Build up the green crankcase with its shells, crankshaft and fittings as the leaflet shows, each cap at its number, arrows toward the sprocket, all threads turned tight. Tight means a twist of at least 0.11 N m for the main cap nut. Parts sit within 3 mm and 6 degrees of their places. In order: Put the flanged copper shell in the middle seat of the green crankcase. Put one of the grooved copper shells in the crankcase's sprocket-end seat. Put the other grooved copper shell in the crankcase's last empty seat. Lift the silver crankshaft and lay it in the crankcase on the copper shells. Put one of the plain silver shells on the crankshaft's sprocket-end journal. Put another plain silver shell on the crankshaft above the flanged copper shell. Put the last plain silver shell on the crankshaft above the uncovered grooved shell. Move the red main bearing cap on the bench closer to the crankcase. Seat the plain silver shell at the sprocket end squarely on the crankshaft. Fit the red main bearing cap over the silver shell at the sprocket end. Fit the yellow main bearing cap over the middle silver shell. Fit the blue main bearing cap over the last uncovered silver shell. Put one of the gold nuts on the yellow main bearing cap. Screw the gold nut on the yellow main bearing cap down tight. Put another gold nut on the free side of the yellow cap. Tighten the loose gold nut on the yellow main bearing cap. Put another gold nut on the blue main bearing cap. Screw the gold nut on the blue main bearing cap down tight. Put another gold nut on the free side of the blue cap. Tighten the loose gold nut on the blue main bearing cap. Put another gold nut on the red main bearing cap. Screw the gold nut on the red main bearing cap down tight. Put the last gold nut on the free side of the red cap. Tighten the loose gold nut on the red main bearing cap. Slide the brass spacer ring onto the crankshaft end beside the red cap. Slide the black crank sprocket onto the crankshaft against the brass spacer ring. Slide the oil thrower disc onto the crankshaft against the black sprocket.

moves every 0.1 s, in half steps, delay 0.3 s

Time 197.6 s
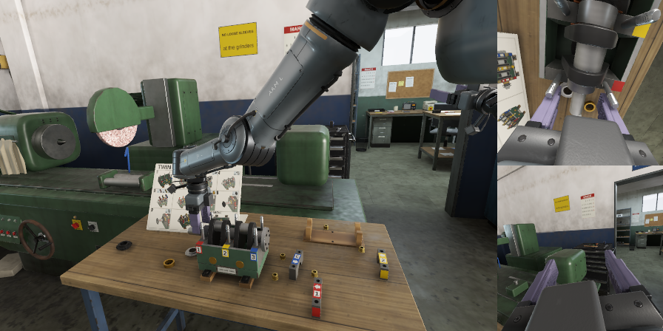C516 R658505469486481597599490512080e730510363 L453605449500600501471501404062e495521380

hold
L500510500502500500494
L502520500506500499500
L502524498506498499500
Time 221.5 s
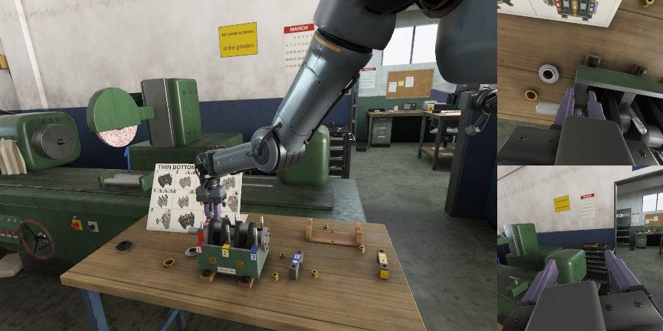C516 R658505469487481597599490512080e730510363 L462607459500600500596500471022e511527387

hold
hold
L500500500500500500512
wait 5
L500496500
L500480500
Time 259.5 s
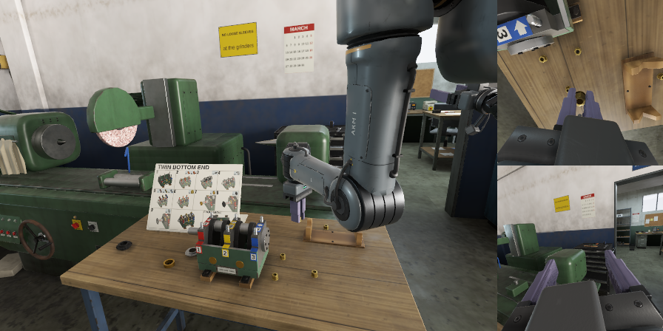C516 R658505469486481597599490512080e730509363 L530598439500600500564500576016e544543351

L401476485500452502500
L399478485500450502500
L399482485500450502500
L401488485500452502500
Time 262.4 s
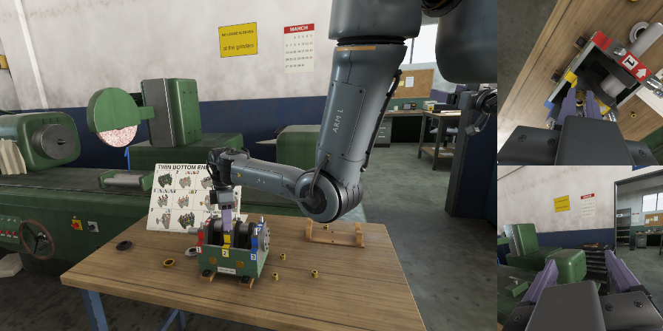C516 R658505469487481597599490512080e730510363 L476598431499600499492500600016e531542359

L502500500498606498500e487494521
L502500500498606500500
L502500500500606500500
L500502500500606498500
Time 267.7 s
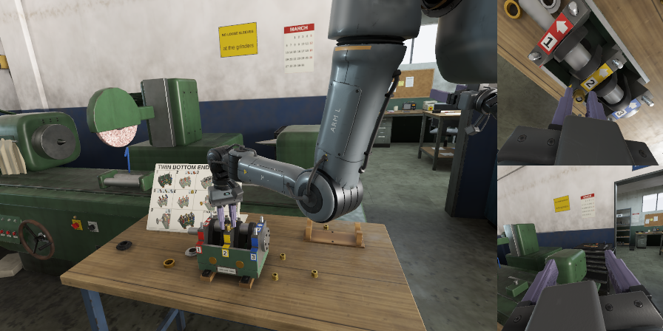C516 R658505469487481597599490512080e730510363 L477597431501600500586499551025e530542359

L500500502500388500500
L500502502500388500500e483492524
L500504500500390500500
L500502500500426500500
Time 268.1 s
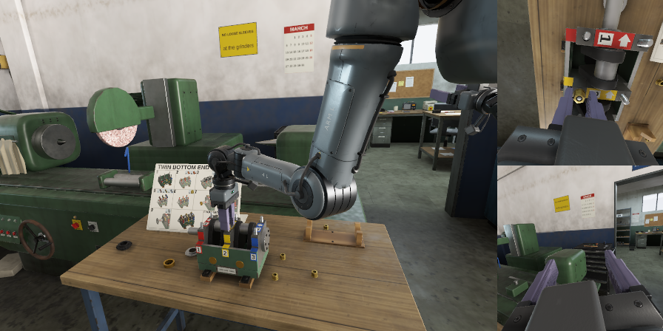C516 R658505469487481597599490512080e730510363 L477597431500600500516500599025e527541361

L500502498500472500500
hold
L500500500
L500500500500502500475
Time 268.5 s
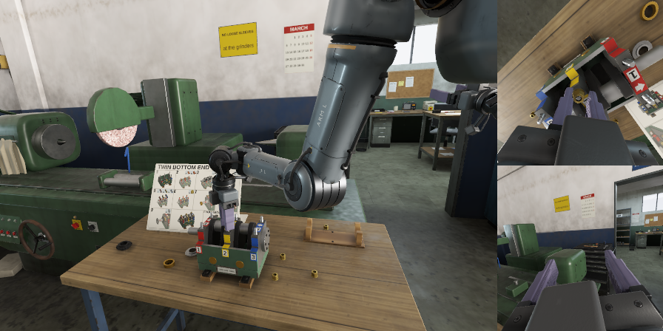C516 R658505469487481597599490512080e730510363 L477597431500600500453500588025e525540365

L500500500
hold
hold
hold
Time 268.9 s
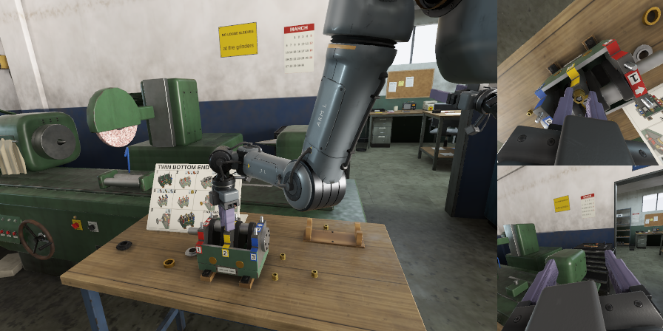C516 R658505469487481597599490512080e730510363 L477598431500600500452500588025e525540365

hold
L500500502500502500500
L498500502500538500500
L500500502500586500500
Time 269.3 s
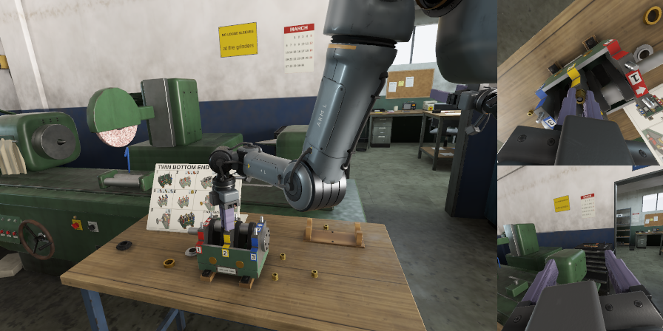C516 R658505469487481597599490512080e730510363 L477598431501600500452500588016e525540365

L498500502500610500500
L498500502500614500500
L498500502500614500500
L497500504500614500500
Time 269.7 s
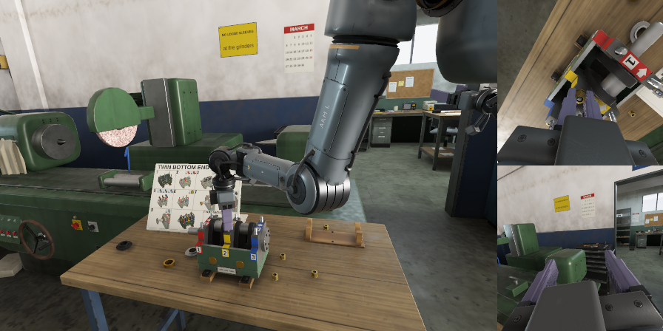C516 R658505469486481597599490512080e730510363 L477598431501600500504500600016e527541362

L499500504500614500500
L499500504500614500500
L499500504500614500500
L499500504500614500500
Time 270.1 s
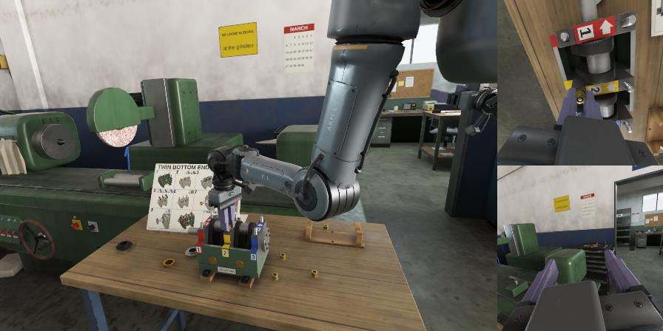C516 R658505469486481597599490512080e730510363 L477598431501600500572499570016e529542360

L499500504500614500500
L499500504500614500500
L499500504500614500500
L499500504500614500500
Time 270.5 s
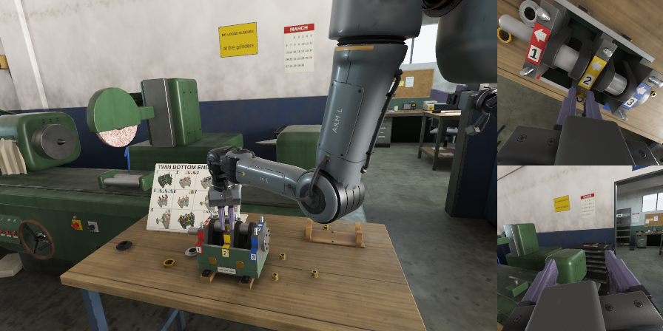C516 R658505469487481597599490512080e730510363 L477598431500600500598500479016e532542359

L499500504500614500500
L501500504500614500500
L501500504500614500500
L502500502500614500500
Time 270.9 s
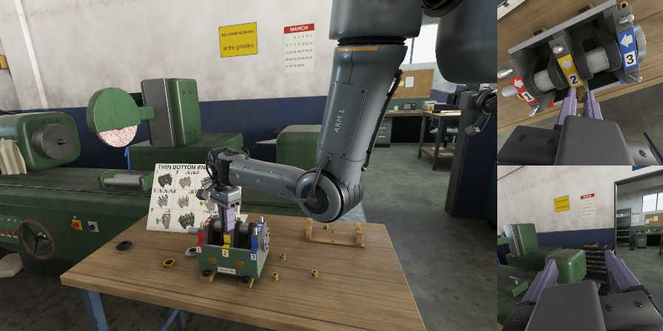C516 R658505469487481597599490512080e730510363 L477598431500600500556500417016e532542360

L502500502500614500500
L500500502500614500500e490496513
L500500502498612500500
L500500502498612500500
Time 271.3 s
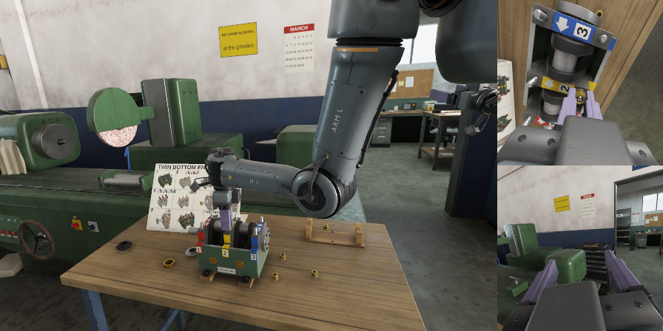C516 R658505469487481597599490512080e730510363 L477598431500600500462501407016e529541364

L500500502500614500500
L500500502500612500500
L500500502500574500500e489494509
L500500502500528500500
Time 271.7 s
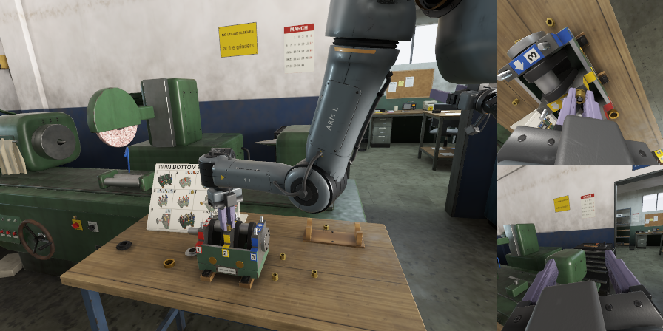C516 R658505469487481597599490512080e730510363 L477598431500600500405500469016e526539367

hold
hold
L500498500500498500510
L500498500500498500509
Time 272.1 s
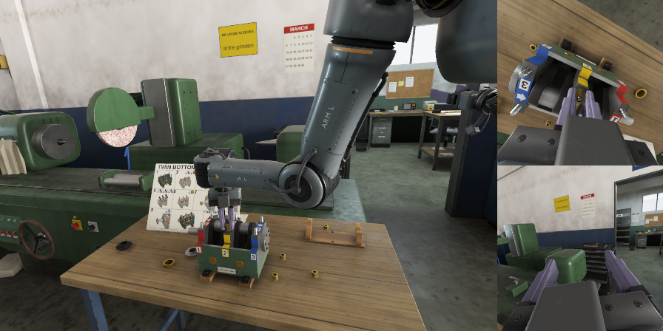C516 R658505469487481597599490512080e730510363 L477598431500600500400500503016e524539368

hold
hold
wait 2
L500498500500482500500
L500496500500438500500
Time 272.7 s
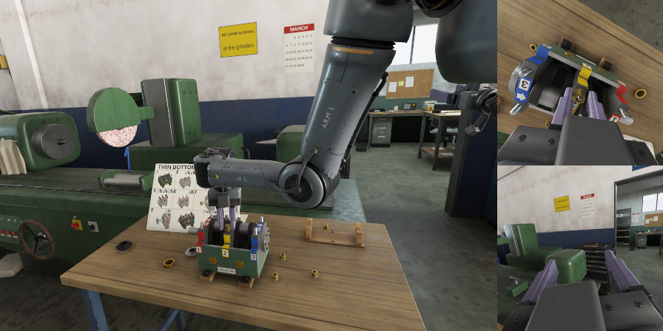C516 R658505469487481597599490512080e730510363 L477598431500600500400500502025e525539369

L500498500500400500500
L502500500500388500500
L500500500500386502500
L500500500500386502500
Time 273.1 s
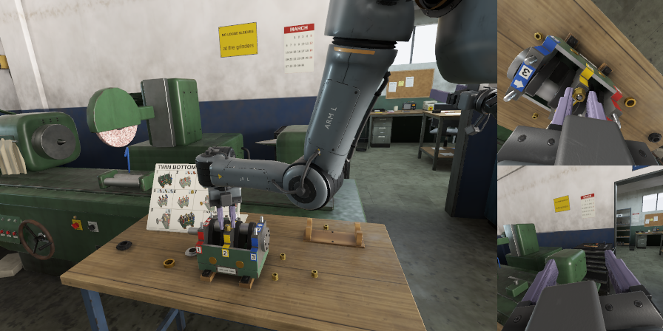C516 R658505469487481597599490512080e730510363 L477597431501600500408501460025e527540367

L500500500502388500500
L500500500502388500500
L500500500500388502500
L500500500500388502500
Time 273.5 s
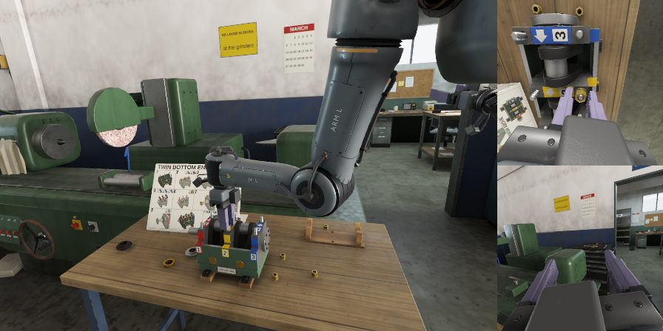C516 R658505469487481597599490512080e730510363 L477597431501600500462500408025e530541364

L500500500500388500500
L500500500500388500500
L500500500500388500500
L500500498500386500500
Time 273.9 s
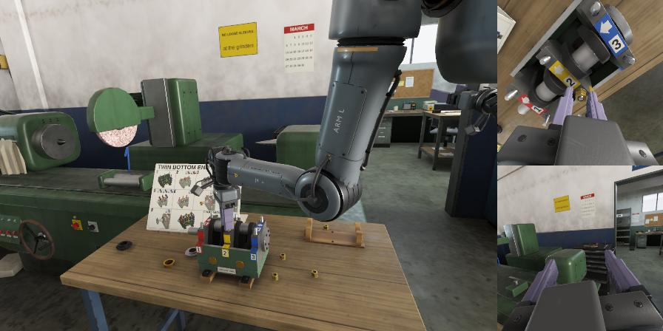C516 R658505469487481597599490512080e730510363 L476597431500600500546500411025e531542361

L500500500500386502500
L500500500500388502500
L498500500500388500500
L498500500500388500500
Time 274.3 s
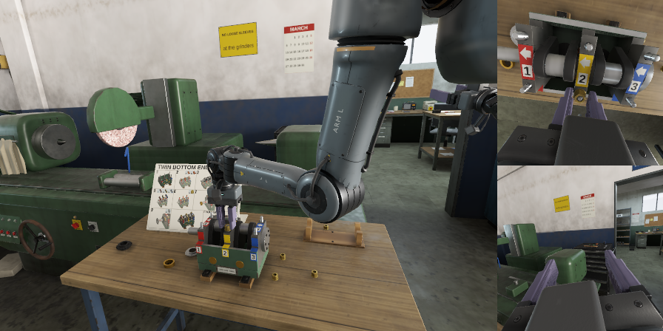C516 R658505469487481597599490512080e730510363 L477597431500600500599500489025e531542359

L500498502500388500500
L500500500500388500500
L500500500500386502500
L500500500500388502500
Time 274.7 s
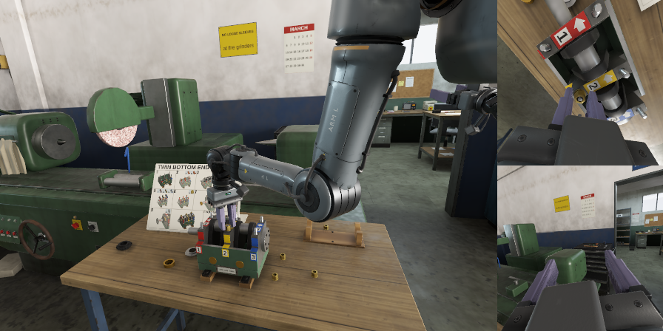C516 R658505469487481597599490512080e730510363 L476597431500600500580500560025e530542359

L500500500502388500500e485492520
L500504500502388500500
L500504500500404500500
L500502500498450500500
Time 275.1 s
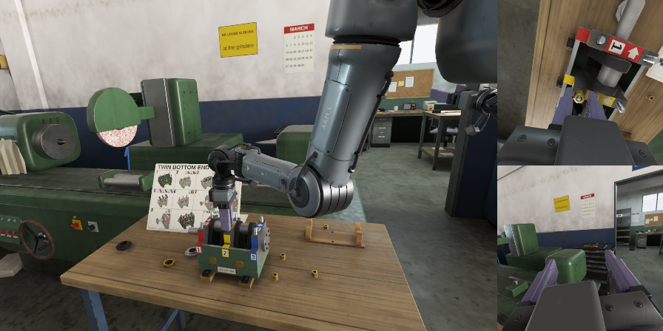C516 R658505469487481597599490512080e730510363 L477597431500600500505500600025e527541361

L500500500498486500500
L500500500
hold
L500500500500502500475
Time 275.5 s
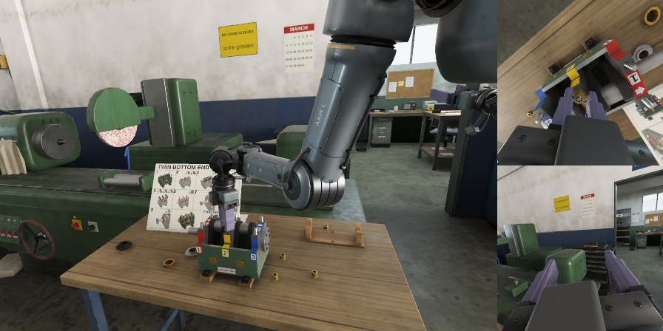C516 R658505469487481597599490512080e730510363 L477598431500600500451500587025e525540365

hold
hold
hold
hold
hold
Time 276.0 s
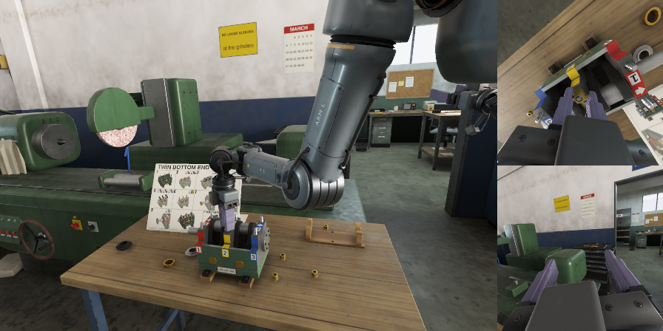C516 R658505469487481597599490512080e730510363 L477598431500600500452500588020e525540365

L498500502502518500500
L498500502500562500500
L498500502500600500500
L498500502500614500500
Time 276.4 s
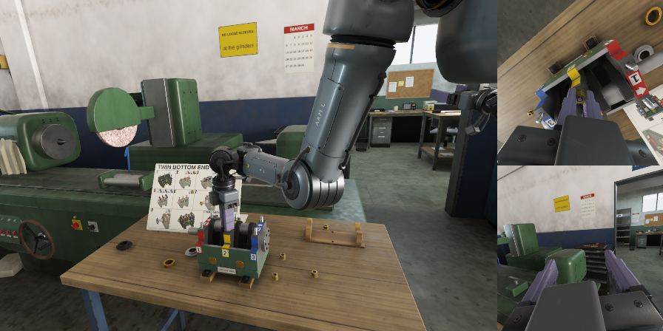C516 R658505469487481597599490512080e730510363 L477598431501600500457500590016e525540365

L498500502500614500500
L498500502500614500500
L498500502500616500500
L498500502500616500500
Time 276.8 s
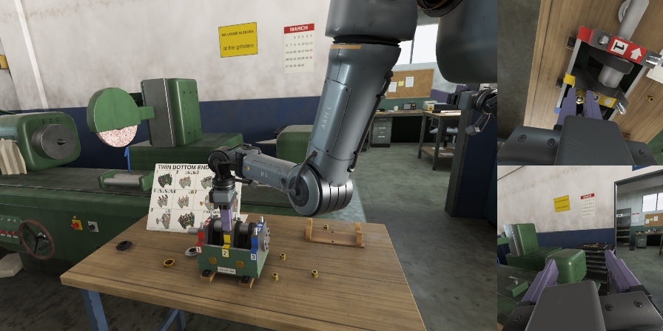C516 R658505469486481597599490512080e730510363 L477598431501600500524500597016e527541362

L498500502500614500500
L498500502500616500500
L498500502500616500500
L498500502500614500500
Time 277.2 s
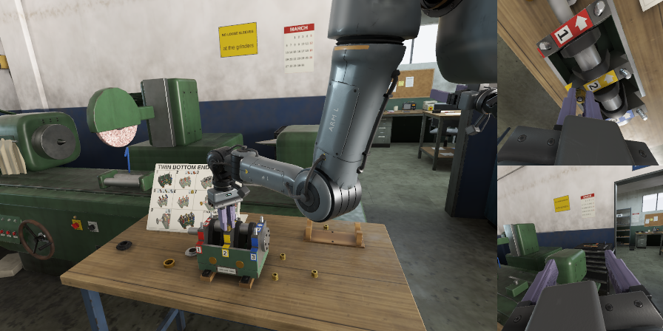C516 R658505469487481597599490512080e730510363 L477598431500600500594500534016e530542359

L498500502500614500500
L500500502500616500500
L500500502500616500500
L500500502500616500500
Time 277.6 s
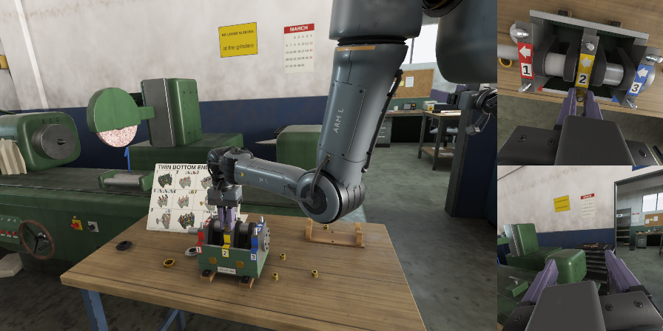C516 R658505469487481597599490512080e730510363 L477598431500600500591500460016e532542359

L500500502500616500500
L498500502500614500500
L498500502500614500500
L498500502500616502500
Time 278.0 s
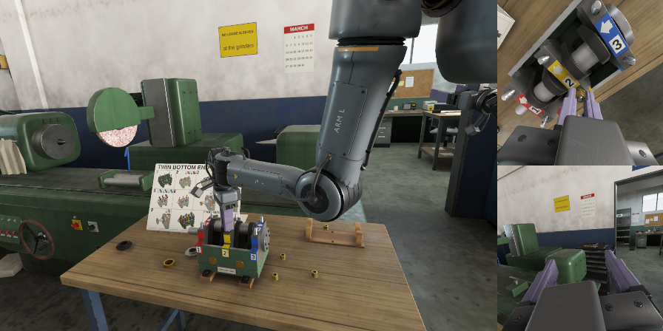C516 R658505469487481597599490512080e730510363 L477598431500600500517500401016e531542361

L500500502500616502500
L500500502498614500500e484494514
L498500502498614500500
L498500500500616500500
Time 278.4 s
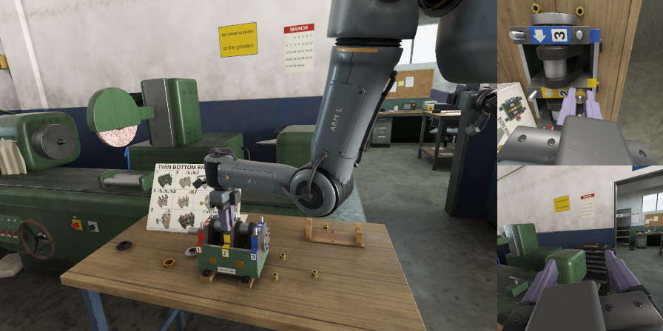C516 R658505469487481597599490512080e730510363 L477598431500600500444501417016e529541364

L498500500500598500500
L498500500500552500500
hold
hold
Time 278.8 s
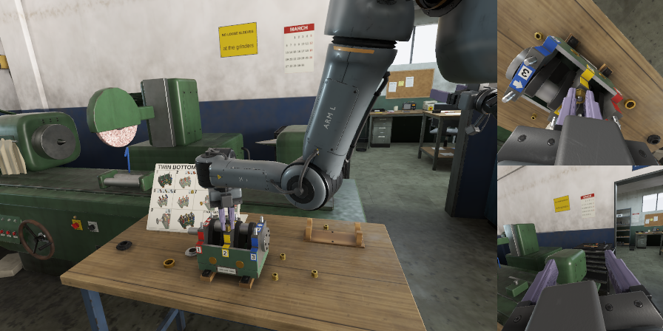C516 R658505469487481597599490512080e730509363 L477598431500600500400500495016e524539368

L498500500500502500510
L498498500500502500509
hold
hold
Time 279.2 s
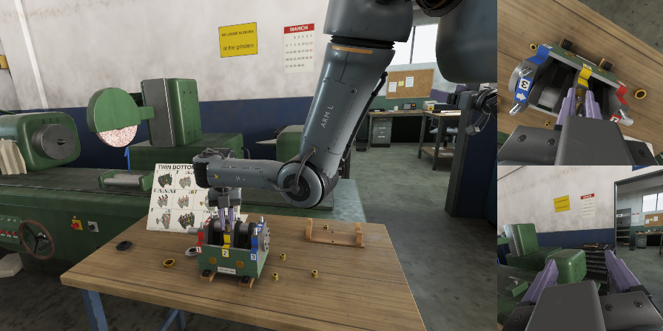C516 R658505469487481597599490512080e730509363 L477598431500600500400500502016e524538369

L502500500500496500500
L502498500500460500500
L500496500500416500500
L500498500500392502500
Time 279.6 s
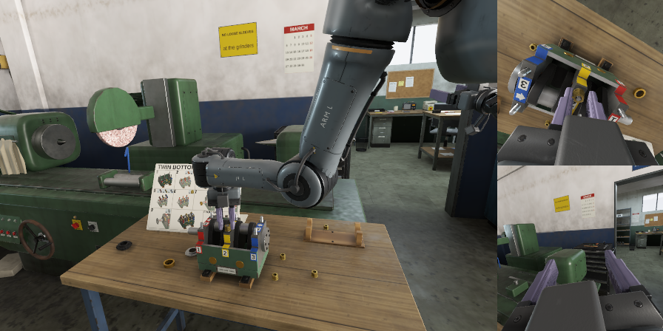C516 R658505469487481597599490512080e730509363 L476598431500600500400500501025e524538369

L502500500500388502500
L500500500502386500500
L500498500502386500500
L500500500500388502500
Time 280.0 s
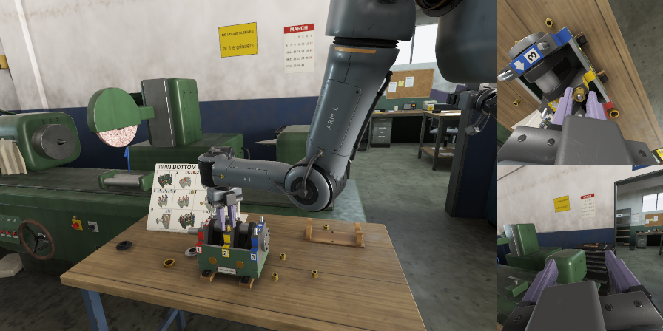C516 R658505469487481597599490512080e730509363 L476597431500600500419500441025e527540367

L500500500500388502500
L500500500502388502500
L500500500502388500500
L500500500500388500500
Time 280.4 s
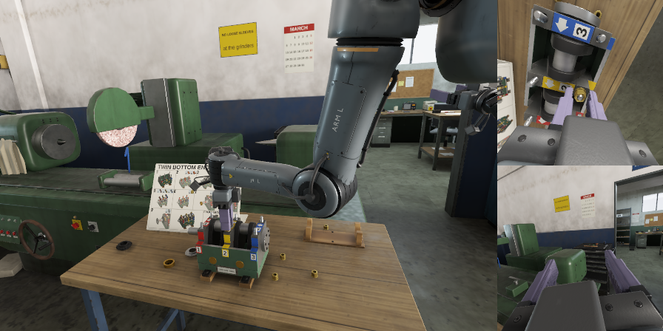C516 R658505469487481597599490512080e730509363 L476597431500600500493500400025e530541363

L500500500500386500500
L500500500500388500500
L500500500500388500500
L500500500500388502500
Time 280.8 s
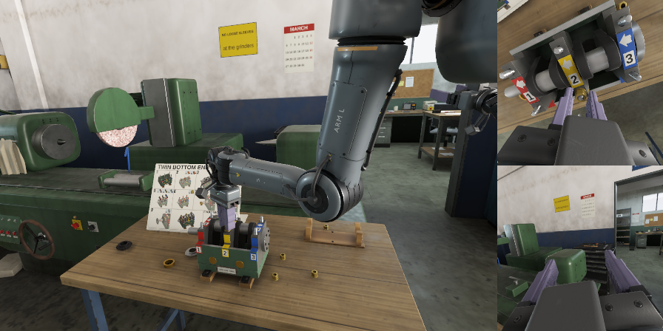C516 R658505469487481597599490512080e730509363 L476597431500600500579500439025e532542360

L500500500500388502500
L500500500502386500500
L498500500502386500500
L500500500500388500500
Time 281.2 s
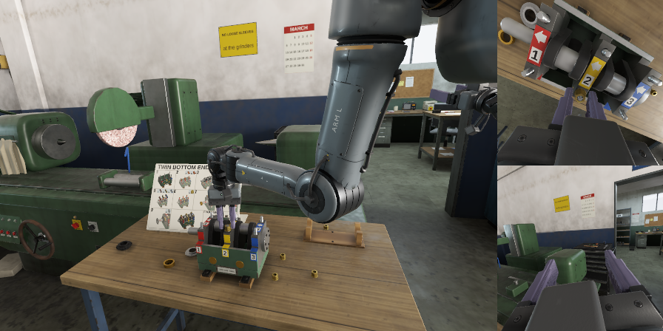C516 R658505469487481597599490512080e730509363 L477597431500600500599500511025e531542359

L500500500500388500500
L500500500500388500500
L500500500500388500500
L500502500500388500500e481494524
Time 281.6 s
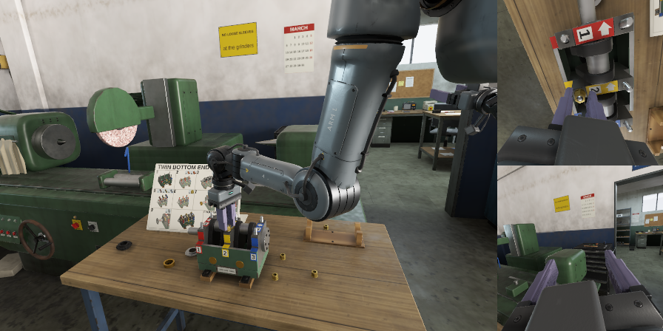C516 R658505469487481597599490512080e730509363 L476597431500600500546500589025e529541360

L500504500500390500500
L498502502500426500500
L500502500500472500500
hold
